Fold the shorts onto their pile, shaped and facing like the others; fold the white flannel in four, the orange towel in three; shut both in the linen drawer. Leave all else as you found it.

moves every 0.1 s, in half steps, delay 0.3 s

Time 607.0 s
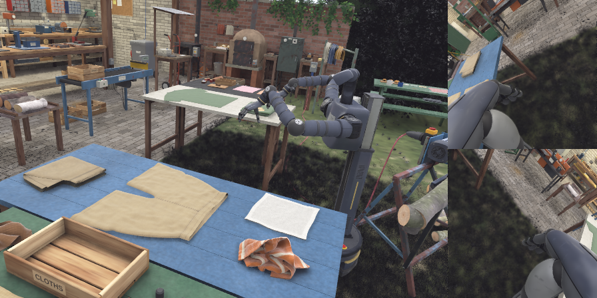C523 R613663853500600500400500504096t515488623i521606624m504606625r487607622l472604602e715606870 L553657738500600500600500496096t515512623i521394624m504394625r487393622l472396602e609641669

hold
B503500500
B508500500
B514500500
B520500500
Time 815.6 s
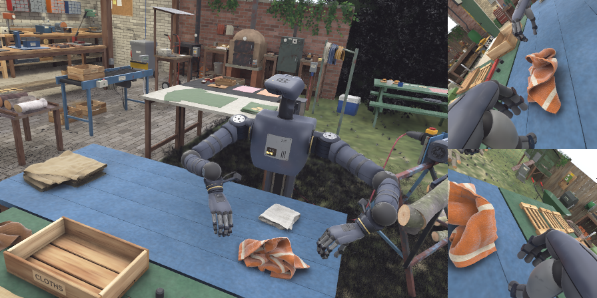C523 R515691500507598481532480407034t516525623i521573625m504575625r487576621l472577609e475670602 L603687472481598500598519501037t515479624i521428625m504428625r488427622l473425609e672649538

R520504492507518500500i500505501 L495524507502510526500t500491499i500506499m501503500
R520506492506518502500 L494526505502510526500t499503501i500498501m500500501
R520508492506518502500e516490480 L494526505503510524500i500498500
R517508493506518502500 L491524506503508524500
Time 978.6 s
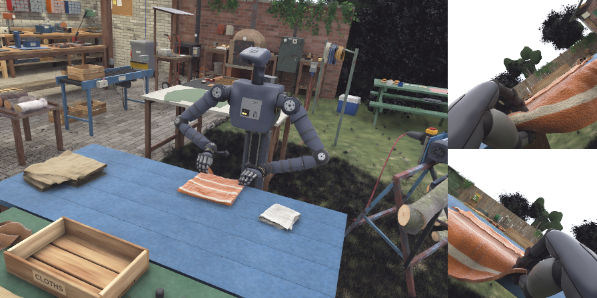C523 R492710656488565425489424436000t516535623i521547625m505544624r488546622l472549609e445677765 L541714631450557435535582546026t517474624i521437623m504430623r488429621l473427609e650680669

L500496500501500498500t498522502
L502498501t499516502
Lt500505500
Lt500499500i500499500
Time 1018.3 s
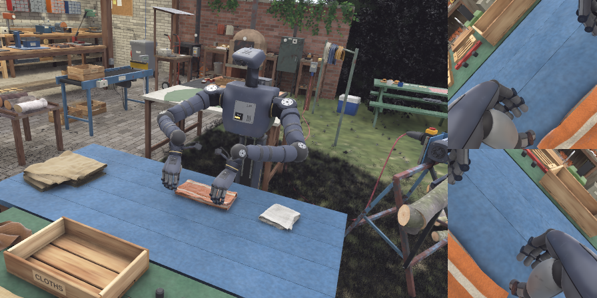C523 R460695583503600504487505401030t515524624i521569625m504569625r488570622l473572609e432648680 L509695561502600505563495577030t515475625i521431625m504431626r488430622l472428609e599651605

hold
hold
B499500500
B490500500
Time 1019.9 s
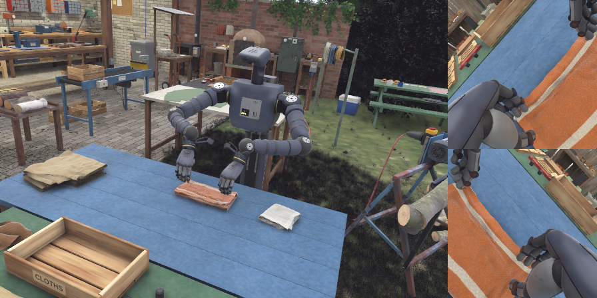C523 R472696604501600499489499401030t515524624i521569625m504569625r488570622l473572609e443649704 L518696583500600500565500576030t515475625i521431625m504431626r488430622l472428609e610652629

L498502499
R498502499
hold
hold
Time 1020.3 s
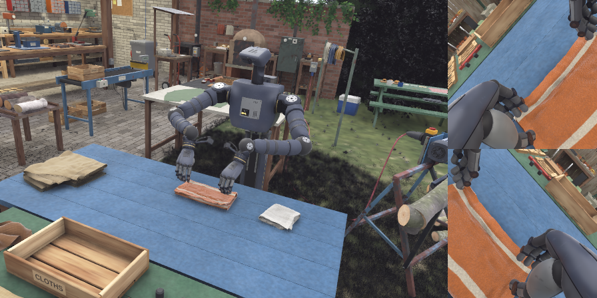C523 R472695605501600499489499401030t515524624i521569625m504569625r488570622l473572609e443649704 L518695584500600500565500576030t515475625i521431625m504431626r488430622l472428609e610652629

R500512500 L500512500
R500526500 L498526499
R499534502 L499534502
R497532500 L499532502
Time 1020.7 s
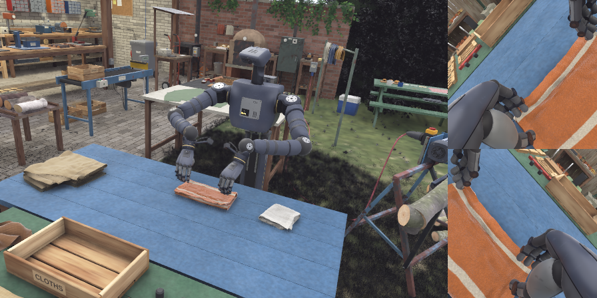C523 R472695605501600499489499401030t515524624i521569625m504569625r488570622l473572609e443649704 L518695584500600500565500576030t515475625i521431625m504431626r488430622l472428609e610652629

R499530502 L499530502
R499528502 L499528502
R500518500 L499520502
hold
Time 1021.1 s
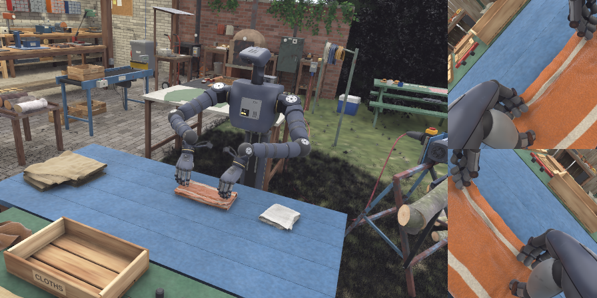C523 R471701605501600499489499401030t515524624i521569625m504569625r488570622l473572609e444652705 L518701584500600500565500576030t515475625i521431625m504431626r488430622l472428609e610655630

hold
hold
hold
R500502500 L500502500
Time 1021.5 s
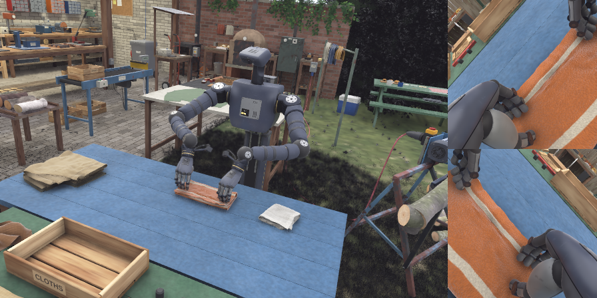C523 R471706605501600499489499401030t515524624i521569625m504569625r488570622l473572609e444654705 L517706584500600500565500576030t515475625i521431625m504431626r488430622l472428609e609656631

R500504500 L500504500
R500504500 L500506500
R500504500 L500504500
R500504500 L500504500
R500504500 L500504500
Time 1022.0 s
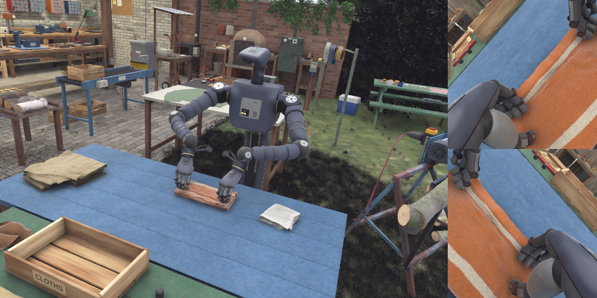C523 R471706605501600499489499401030t515524624i521569625m504569625r488570622l473572609e444654705 L517706584500600500565500576030t515475625i521431625m504431626r488430622l472428609e609657631

R500504500
R500504500
R500504500 L500504500m500499500
hold
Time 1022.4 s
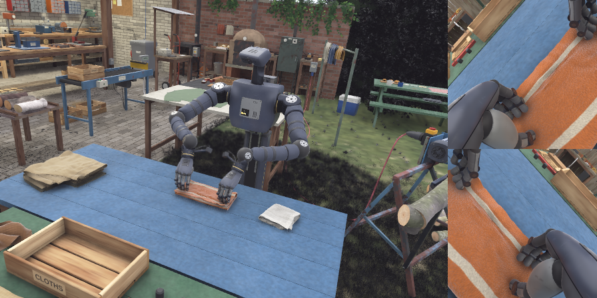C523 R471707605501600499489499401030t515524624i521569625m504569625r488570622l473572609e445654705 L517707584500600500565500576030t515476625i521431625m504431625r488430622l472428609e609657631

hold
hold
R502502504 L502502504
R503504509t501501500 L503502509m501499500
R505504513m501501500 L507502515
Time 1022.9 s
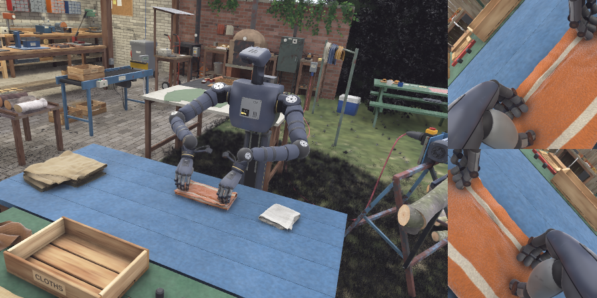C523 R471707605501600499489499401030t515524624i521569625m504569625r488570622l473572609e445654705 L517707584500600500565500576030t515476625i521431625m504431625r488430622l472428609e609657631

R508502520i500500501m501501501 L510502521
R512502525 L512504525
R512504528t500499501 L513504526t500501500i500501500
R512504528t500498500i500498499 L512502528m499499500
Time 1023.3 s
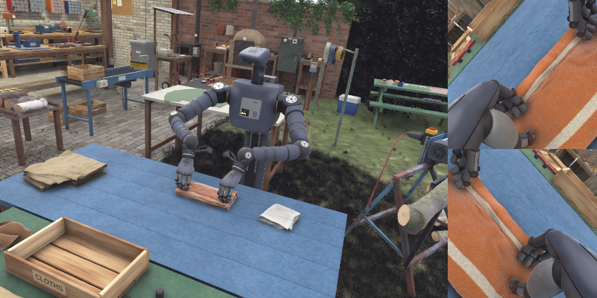C523 R472707607501600499489499401029t515526624i521570625m504570625r488570622l473572609e444655706 L518707586500600500565500576030t515475624i521430625m505431625r488430622l472428609e610657631

R514504529i500498499 L514504529t500502500
R513504531m500499500 L514504529
R513504531m499499500 L513504531
R514504529t500498501 L514504532m500500501
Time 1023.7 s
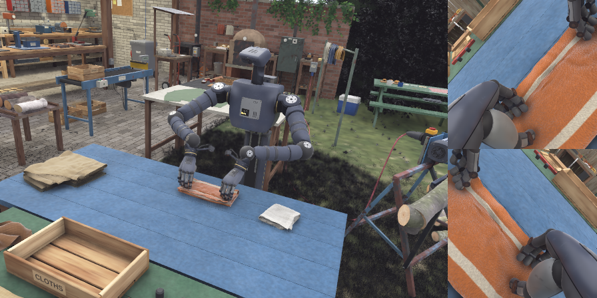C523 R475707612500600499489499401029t515526624i521569626m505570626r488570622l473572609e442656710 L521707592500600500565501576030t515475624i521430625m504430625r488430622l472428609e614659632

R514504529t500498501 L515504530t500502500
R513504531 L514504529t500503500
R513504531m500500499 L514504529i501502500
R513504531t500498500 L514504529
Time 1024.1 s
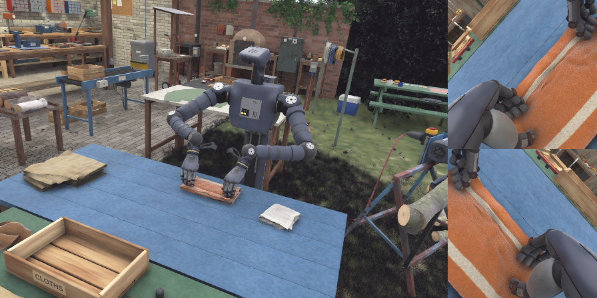C523 R477707618501600499489499401029t515525624i521569625m504569626r488570622l473572609e440657714 L523707597500600499565501576030t515475624i521430626m504430625r488430622l472428609e619660634

R514504529 L514504532
R514504529 L514504532
R513504531 L514504529t500502501
R513504531 L514504529i499501499
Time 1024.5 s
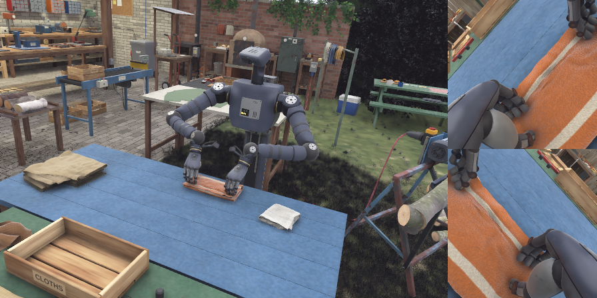C523 R480708625501600499489499401030t515524625i521569625m504569625r488570622l473572609e438658718 L526707604500600499565501576030t515476624i522431626m504431625r488430622l472428609e622661635

R513504531 L513504531
R514504529m501499501 L515506530
R514504529 L515506530
R513504531 L514504532i500500501m500499500
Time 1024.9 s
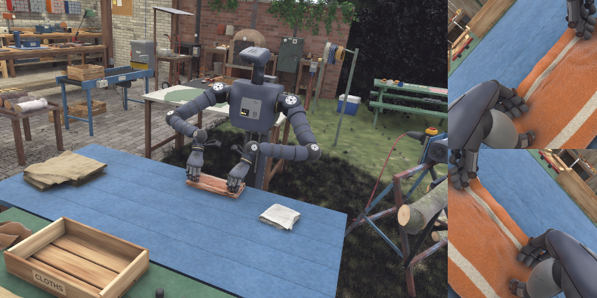C523 R483708631500600499489499401030t515524624i521569625m504569625r488570622l473572609e437659721 L529707611500600499565501576030t515476624i521431625m504431625r488430622l472428609e626662637

R513504531i500500501 L513504531
R512504528 L514504529
R512504525 L513504526
R510504524 L511506522t501502500i500501499
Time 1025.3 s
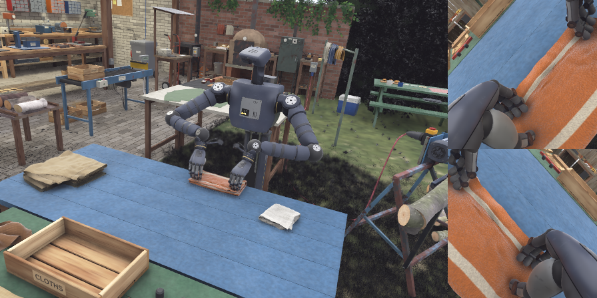C523 R485708637501600499489499401030t515524624i521569625m505569626r488570622l473572609e436660725 L532708617500600499565501576030t515476624i521431625m504431625r488430622l472428609e629663638

R508504520i500500499m499500500 L509506518m501499500
R505504513 L506504512
L503504507t501503501
hold
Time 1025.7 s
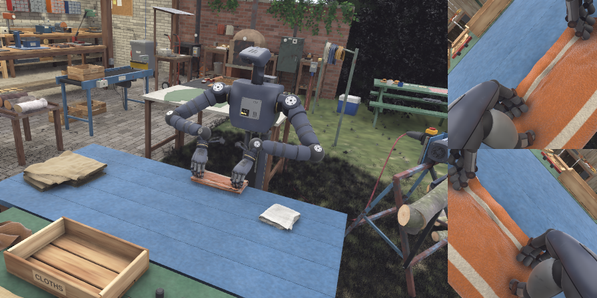C523 R488707642501600499489499401030t515524624i521569626m505569626r488570622l473572609e436661727 L534708622500600499565501576030t515475624i521431625m504431625r488430622l472428609e631664640

hold
Rm500500499 Lr500500499
R500496503500500500500t500489500i500509500m500510499r500509500l500508500 L502496501500500500500t501509500i500494500m499494500r500494499l500495500
R500480503497500500500t501478499i500520499m500520499r500517500l500517500 L503480500497498500500t500510500i500493500m499493501r500493499
R502464504492500501500t501476499i500522499m501523499r500516500l500514500 L507464500495496504500t500510500i500493500m499492501r500494500
R503454507489500502500t500484499i500513499m500512500l501507500 L510452502494496505500t500504499i500498500m500497500r500499501
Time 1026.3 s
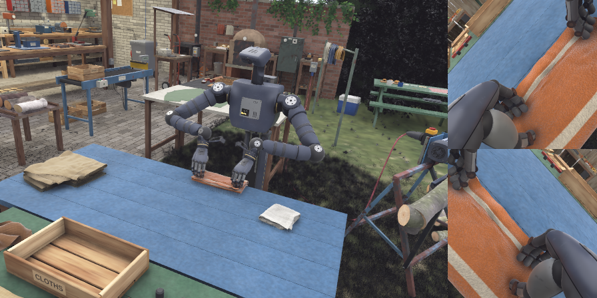C523 R488708643501600499489499401030t515524624i521570625m504569626r488570622l473572609e435661728 L535708623500600500565501576030t515475625i521431625m505431625r488430622l472428609e632664640

R504458512489502502500t500498500i500501500m500501500l500502499 L518460503491496506500t500498500m500501500
R506472516486502502500t499505501m500496501 L528480505488494506500t500496500i500502501
R508486520483500503500 L541496507487492508500i500501500m500502500
R511490527482500502500l499503499 L554500511486492510500i500501500
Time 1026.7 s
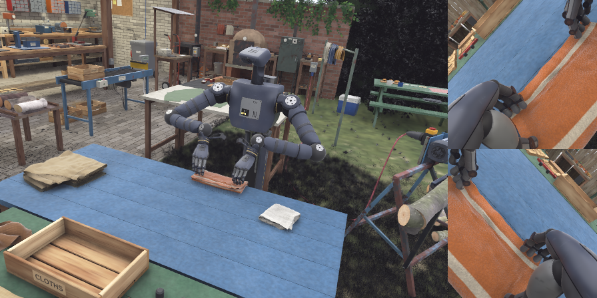C523 R488701644500600494489494401074t516501624i521591625m504591624r488586622l472588610e434659730 L536701624498600497563504577047t515485625i521424625m504423626r488424621l472423609e634663640

R512492532482502502500i500499501 L565502511484492509500
R512494535483502503500t500501500 L575502515484492509500e582472540
R512496535483502503500 L580502514486492510500
R514496536483502503500e498506535 L583502514486492510500
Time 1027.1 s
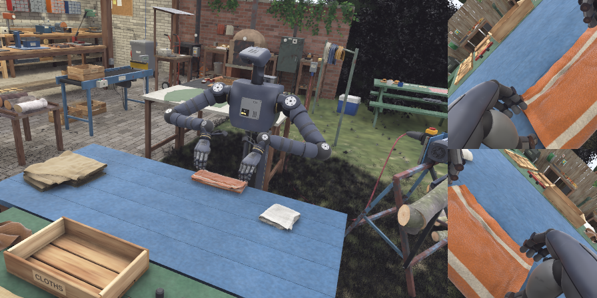C523 R490697648498598482488482402066t515506625i521588625m504587625r488587622l473586610e433660735 L544698625492599487558515580042t516482625i521425625m504425625r488425622l472423609e643662644

R514498536482502505500 L581502513486492510500
R512498535481500503500 L578500510486492510500
R512500532482500502500 L574502505485492507500
R511502530482502502500 L569504502485494507500
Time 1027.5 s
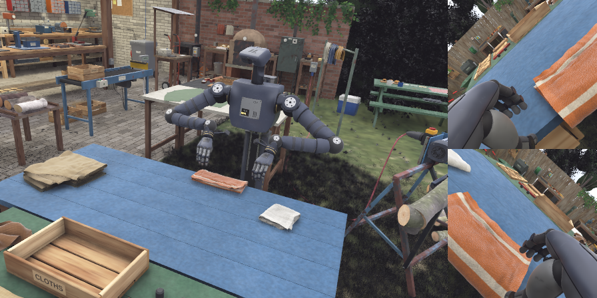C523 R492695655496595470487469406065t515507625i521587626m504587625r488587622l473587610e433662743 L561699627486596475552529581041t516482625i521426625m504425625r488425622l472423609e662654654

R511506527482502502500 L568512501487494508500
R512510525482502505500 L570520498487492508500
R512514525482502505500 L569530495487492508500
R510516524481502503500 L567538495488494506500
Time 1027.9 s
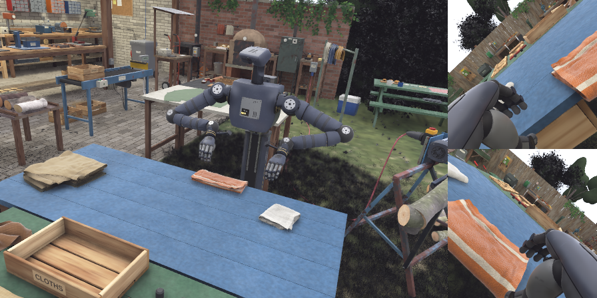C523 R495695662494590456487456411065t515507625i521587626m504587625r488587622l473587610e434665751 L577699628482591464545540579041t516482625i521426625m504425625r488425622l472423609e675641664

R508520523481500503500 L561544493488494506500
R507522517481500503500 L553548493487492508500
R505524511484502501500 L542550493490494508500
R503526507487502501500e507510507 L528552491494496505500
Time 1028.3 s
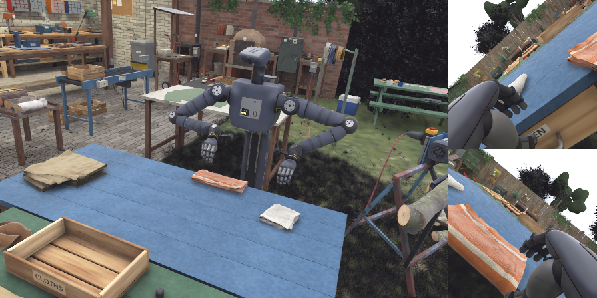C523 R497697667491583444487444418065t515507625i521587626m504587625r488587622l473587610e437668759 L592705628479587454539550577041t516482625i521426625m504425625r488425622l472423609e679631668

R500528503 L519552487496498502500
R500530500 L510552482
R500528500 L504548483
R500524500 L500540486
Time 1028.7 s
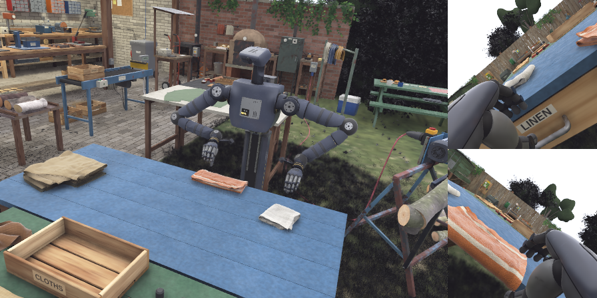C523 R498702670489575435487434426065t515507625i521587626m504587625r488587622l473587610e439671764 L601715626477582447533558575041t516482625i521426625m504425625r488425622l472423609e679635669

R500516500 L500526490
L499512494
hold
hold
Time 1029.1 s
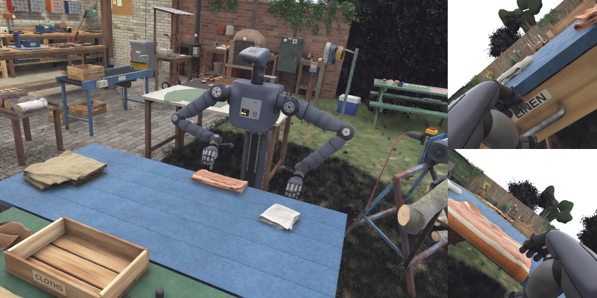C523 R498708669489575434488433426065t515507625i521587626m504587625r488587622l473587610e440672764 L602725622477581447533558574041t516482625i521426625m504425625r488425622l472423609e677643669

hold
L498502499t499495500i500505500m500505500r500505500l500505500
L496506495
L494512491t500495500
L491514489t501490498i500504499m500503499e490516493
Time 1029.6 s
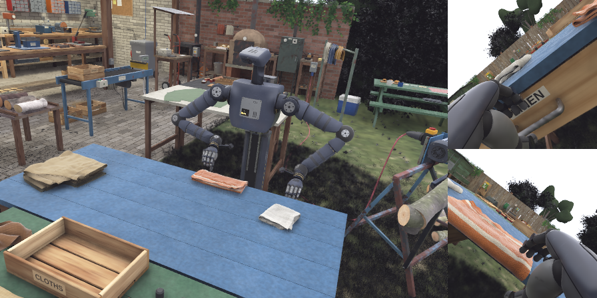C523 R498709669489575434488433426065t515507625i521587626m504587625r488587622l473587610e440673764 L602727622477581447533558574041t516482625i521426625m504425625r488425622l472423609e677644669

L489516488t500499500i500501500m500501500e489518492
L489518488499498502500
L489520488
L490518486
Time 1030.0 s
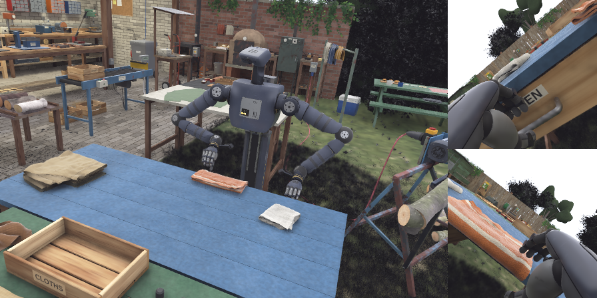C523 R498709669489575434488433426065t515507625i521587626m504587625r488587622l473587610e440672764 L601729620477581447533558574032t515477625i521430625m504430625r488430622l472428609e676647669

L490518486
L491516489
L491512492
L495508494
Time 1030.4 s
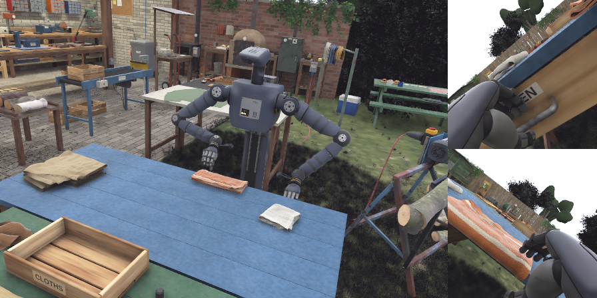C523 R498709669489575434488433426065t515507625i521587626m504587625r488587622l473587610e440672764 L599733617477581446532559574030t515476624i521431625m504431625r488430622l472428609e673652668

hold
Lm500497501
L500502497
Lm500496501
